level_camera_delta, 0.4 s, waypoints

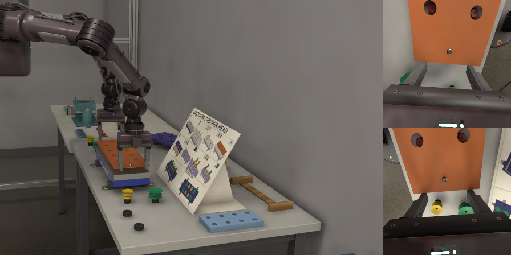R -180 539 1635, 0 100 -3, 94 1 35, 80. L -320 539 2010, -1 100 2, -94 0 -35, 80. Base. Camera 640, 1 23 97, 100 -4 0

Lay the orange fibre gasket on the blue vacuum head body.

R497508508503500501499 L503507492497500499499 B500500500
